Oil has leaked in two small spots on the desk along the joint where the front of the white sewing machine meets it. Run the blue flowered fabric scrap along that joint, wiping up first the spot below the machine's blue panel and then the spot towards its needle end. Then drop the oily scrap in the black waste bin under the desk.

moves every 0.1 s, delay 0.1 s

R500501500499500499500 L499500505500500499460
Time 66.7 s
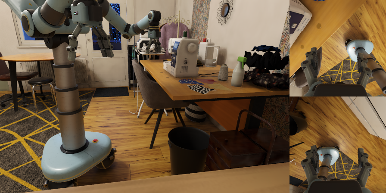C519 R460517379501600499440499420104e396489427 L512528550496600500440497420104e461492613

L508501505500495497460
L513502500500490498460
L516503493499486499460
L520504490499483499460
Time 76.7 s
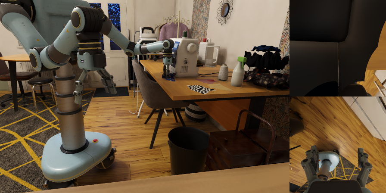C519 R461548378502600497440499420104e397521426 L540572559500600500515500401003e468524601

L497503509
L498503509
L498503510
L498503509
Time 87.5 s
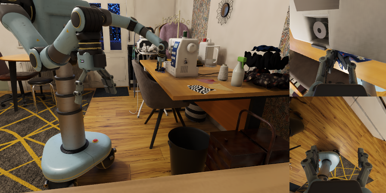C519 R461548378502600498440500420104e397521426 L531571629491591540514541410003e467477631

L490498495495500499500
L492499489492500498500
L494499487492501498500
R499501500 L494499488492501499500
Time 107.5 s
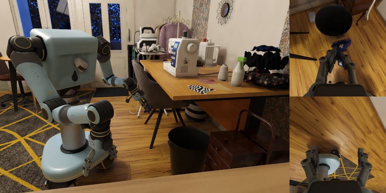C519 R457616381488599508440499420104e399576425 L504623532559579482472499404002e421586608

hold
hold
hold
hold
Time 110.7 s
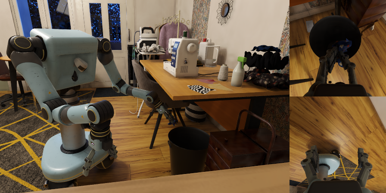C519 R457616381488599508440499420104e399576425 L551646525564574481473499404002e446594584

L545521493500500497500
L543520493
L538517495499499498500
L528512496
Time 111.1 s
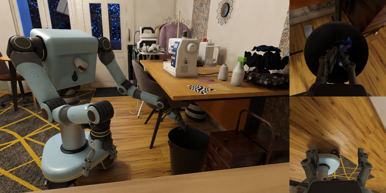C519 R457616381488599508440499420104e399576425 L570655522567572481472500404002e459592570

L518508498500500498500
L508503499
L501501501
hold
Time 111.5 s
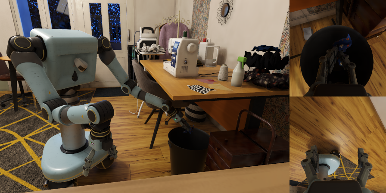C519 R457616381488599508440499420104e399576425 L577658521568571481473500404002e467589562

hold
hold
hold
hold
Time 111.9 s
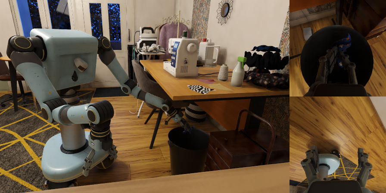C519 R457616381488599508440499420104e399576425 L577658521568571481473500404002e467589562

L499498500
hold
hold
hold
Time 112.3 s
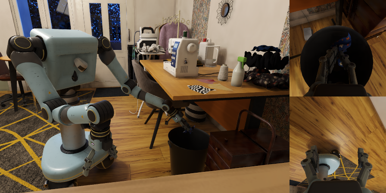C519 R457616381488599508440499420104e399576425 L577658521568571481473500404002e467589562

hold
hold
hold
hold
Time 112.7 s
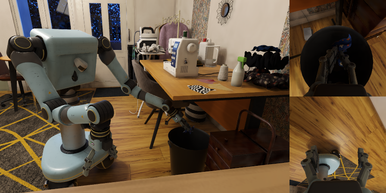C519 R457616381488599508440499420104e399576425 L577658521568571481473500404002e467589562

hold
hold
hold
hold
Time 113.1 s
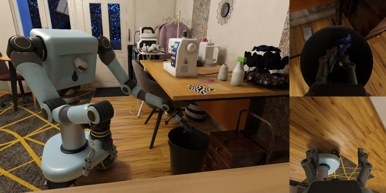C519 R457616381488599508440499420104e399576425 L577658521568571481473500404002e467589562

hold
hold
L498499501500500500540
L498499501500500500540
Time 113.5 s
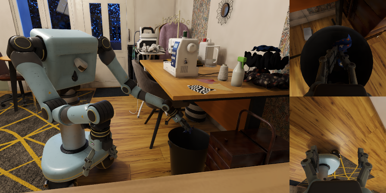C519 R457616381488599508440499420104e399576425 L577658521568571481473500404002e467589562

L499499502500500500540
L499499502500499500540
L499499502500499500540
L498499501500500500540
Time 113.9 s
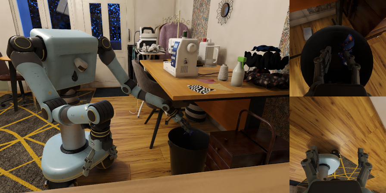C519 R457616381488599508440499420104e399576425 L577658521568571481473500404047e467589562

L498499501500500500529
hold
hold
hold
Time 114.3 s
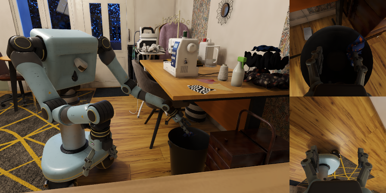C519 R457616381488599508440499420104e399576425 L577658521568571481473500404083e467589562

hold
hold
hold
hold
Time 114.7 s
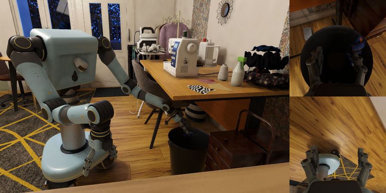C519 R457616381488599508440499420104e399576425 L577658521568571481473500404083e467589562

hold
L498498502497496502500
L497498503493491504500
L495498505489484507500
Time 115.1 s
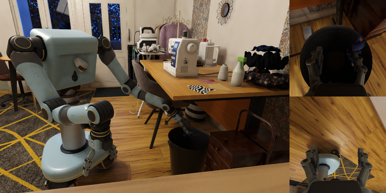C519 R457616381488599508440499420104e399576425 L577658521567572482476497403083e467589562

L493498507486478510500
L493497508483473512500
L493497508480470513500
L492498508479469513500
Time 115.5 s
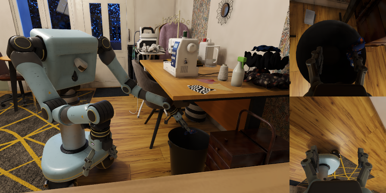C519 R457616381488599508440499420104e399576425 L575657523561578486509476403083e467588562

L492497508480469513500
L492497507482472513500
L493498506484476511500
L495498505488483508500
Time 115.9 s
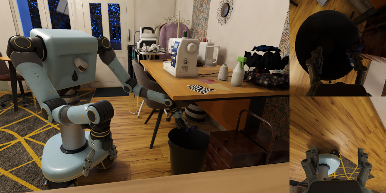C519 R457616381488599508440499420104e399576425 L572656525551585488552458425083e469587564

L495503504492489505500
L488527505496494502500
L482546506
L492516502
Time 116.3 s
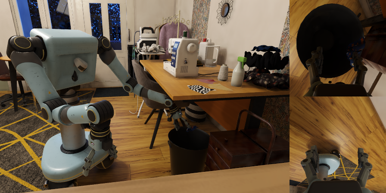C519 R457616381488599508440499420104e399576425 L569663527548587486565455438083e470586564

L509467498
L513460498
L504489501
L499506501
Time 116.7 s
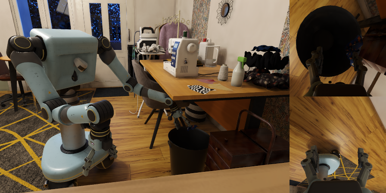C519 R457616381488599508440499420104e399576425 L571657526548587486564455438083e470586565

hold
L499498501
L498499502500500500500
hold
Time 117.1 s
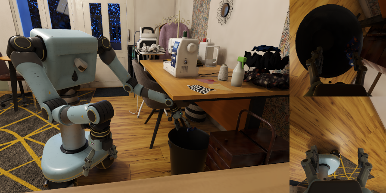C519 R457616381488599508440499420104e399576425 L571658526548587486564455438083e470586564

hold
hold
hold
hold
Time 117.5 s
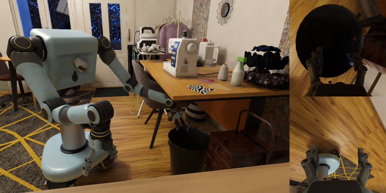C519 R457616381488599508440499420104e399576425 L571658526548587486564455438083e470586564

hold
hold
hold
hold
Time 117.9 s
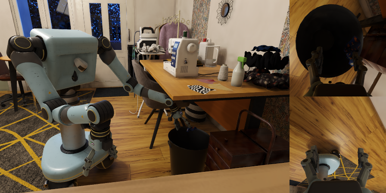C519 R457616381488599508440499420104e399576425 L571658526548587486564455438083e470586564

hold
hold
hold
hold
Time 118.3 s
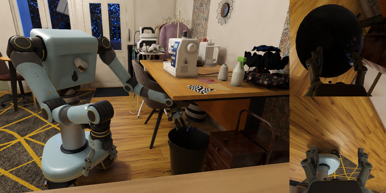C519 R457616381488599508440499420104e399576425 L571658526548587486564455438083e470586564

hold
hold
hold
hold
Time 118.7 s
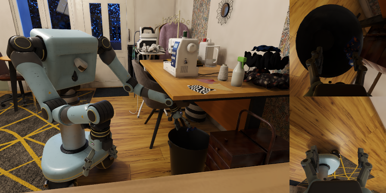C519 R457616381488599508440499420104e399576425 L571658526548587486564455438083e470586564

hold
hold
hold
hold
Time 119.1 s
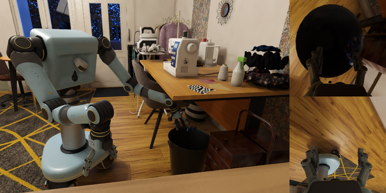C519 R457616381488599508440499420104e399576425 L571658526548587486564455438083e470586564

hold
hold
L497503500502505500500
L495506499505510499500
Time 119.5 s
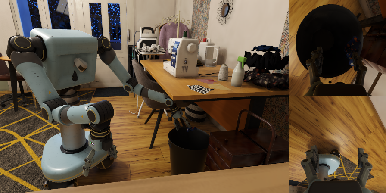C519 R457616381488599508440499420104e399576425 L571658526548587486564455438083e470586564

L494508497507514499500
L493509497509515499500
L493510497509516499500
L492511498509517499500
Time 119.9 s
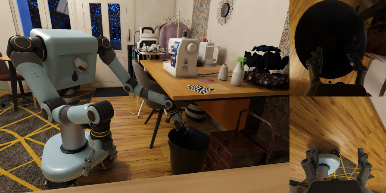C519 R457616381488599508440499420104e399576425 L569662525546588486550462422083e470586562

L492510497509517499500
L492510497509517499500
L492509496509517499500
L493509497509516499500
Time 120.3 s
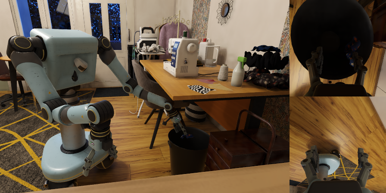C519 R457616381488599508440499420104e399576425 L567667523544589486528472408083e470587560

L493509497509516499500
L492510497509517500500
L490509498508517500500
L489508499508516501500
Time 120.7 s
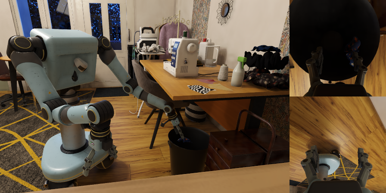C519 R457616381488599508440499420104e399576425 L565671521541590488505484401083e470586556

L486508501509516503500
L484506501509515506500
L480504503508513509500
L477501506507511510500
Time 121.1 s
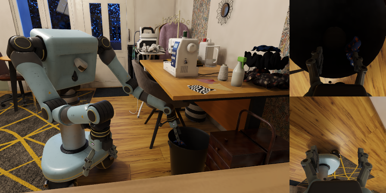C519 R457616381488599508440499420104e399576425 L560675521534594490484495401083e471586554

L478500507506508510500
L482499507504506509500
L489495504502503506500
L493492503
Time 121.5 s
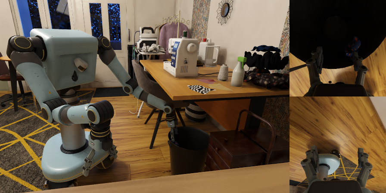C519 R457616381488599508440499420104e399576425 L553675523521598494473500404083e471586554

L496490501
L497490501
L497491501
L497492502
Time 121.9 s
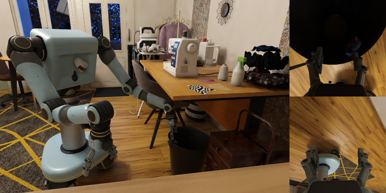C519 R457616381488599508440499420104e399576425 L551672523520598494473500404083e469587556

L498494501
hold
hold
hold
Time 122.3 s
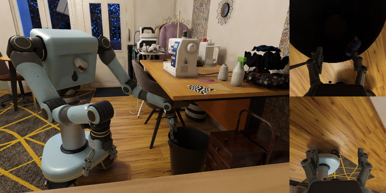C519 R457616381488599508440499420104e399576425 L551670523519598494473500404083e469588557

hold
hold
hold
L501491503500499500460
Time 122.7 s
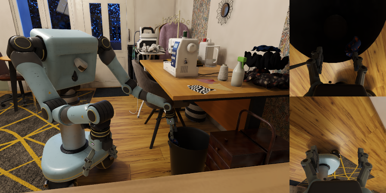C519 R457616381488599508440499420104e399576425 L551670523519598494473500404083e469587557

L502483506500498500460
L502481516499496502460
L499487525498494505460
L498493532498492507460
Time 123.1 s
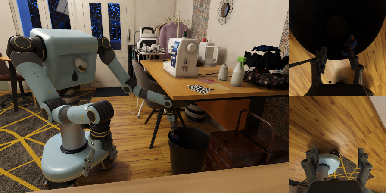C519 R457616381488599508440499420104e399576425 L552665526518598494476499403057e469587560

L496497533497491507460
L496499531497491506472
L496499525498493505500
L497499515499496503497
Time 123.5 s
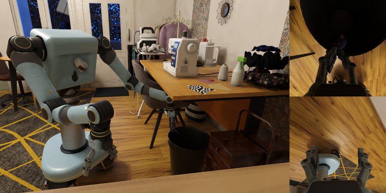C519 R457616381488599508440499420104e399576425 L552663538510599492488494401006e471585569

hold
L499500502500500500505
hold
hold
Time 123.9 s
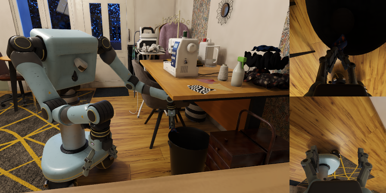C519 R457616381488599508440499420104e399576425 L551663540508599492490493401005e472584571

hold
hold
hold
hold
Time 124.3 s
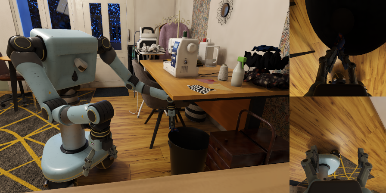C519 R457616381488599508440499420104e399576425 L551663540508599492490493401005e472584571

hold
hold
hold
hold
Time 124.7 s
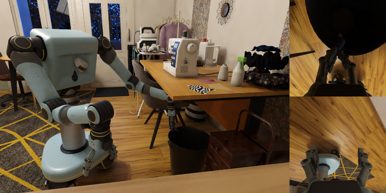C519 R457616381488599508440499420104e399576425 L551663540508599492490493401005e472584571

L498505502
L498511502
L498515501
L498513501
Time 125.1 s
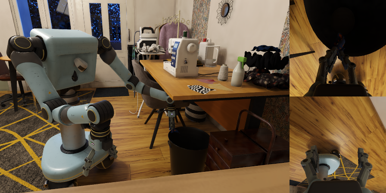C519 R457616381488599508440499420104e399576425 L551667541507599492490493401005e472584570

L498510500
L498508500
hold
hold
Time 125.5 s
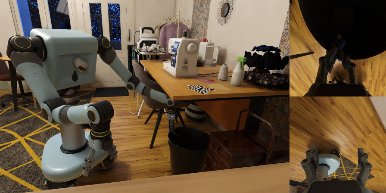C519 R457616381488599508440499420104e399576425 L551671540507599492490493401005e473583567

hold
L498499502
hold
hold
